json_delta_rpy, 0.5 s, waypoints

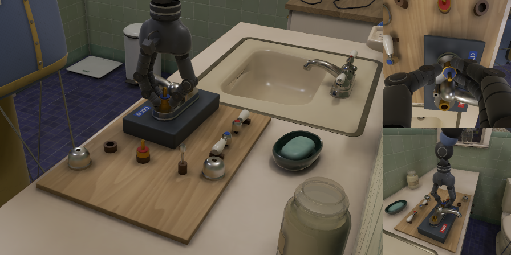R 579 34 101, 0 1 -100, -100 -7 0, 17, tips 0 -20 176, 15 15 177, -15 24 178. Camera 1051 -683 543, -42 74 -52, 86 51 3

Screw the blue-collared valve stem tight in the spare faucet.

{"arm": {"position": {"x": 0.3, "y": 1.6, "z": 0.0}, "rotation": {"roll": 0.0, "pitch": 0.0, "yaw": 0.1}, "grip": 0.22, "thumb": {"thumb_x": 0.0, "thumb_y": -7.9, "thumb_z": 1.0}, "index": {"index_x": 0.0, "index_y": 12.9, "index_z": 1.3}, "middle": {"middle_x": 0.0, "middle_y": 4.3, "middle_z": -0.2}}}
